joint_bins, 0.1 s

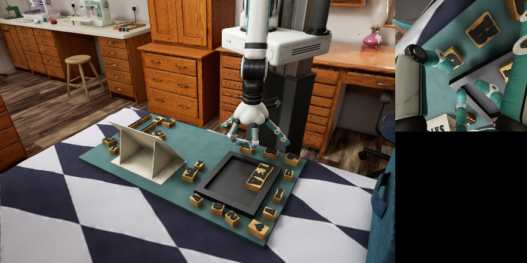R joints -47 40 124 1 16 19, 333 299 65, 0 0 -100, 89 46 0, 46, tips 0 -31 133, 112 -36 130, 18 25 133, -18 25 133, -113 -37 129. Torso joints 741. Base. Camera 847 866 567, -42 -74 -52, -86 51 -4

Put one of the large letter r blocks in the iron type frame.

128 128 130 128 126 128 75 128 128 128 128 128 128 128 128 128 128 128 128 128 128 128 128 128 128 128
